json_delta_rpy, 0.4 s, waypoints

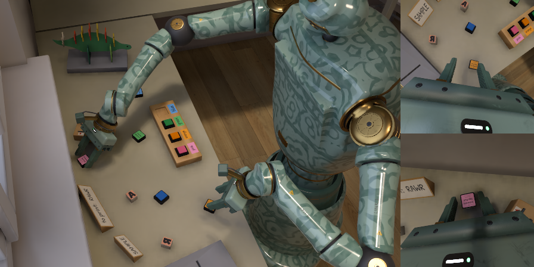R 752 -159 21, 60 20 -77, 32 -95 0, 48. L 449 154 118, 41 -40 -82, -72 -70 -1, 49. Base. Camera 777 718 1147, -27 -58 -76, -93 35 6

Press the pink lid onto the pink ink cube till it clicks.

{"right": {"position": {"x": 0.0, "y": 0.0, "z": -4.0}, "rotation": {"roll": -0.2, "pitch": 0.1, "yaw": 0.1}}, "left": {"position": {"x": 0.0, "y": -0.5, "z": 0.2}, "rotation": {"roll": -0.1, "pitch": -0.3, "yaw": 0.3}}, "base": {"forward": 0.2, "left": 0.0, "turn_left": 0.0}}
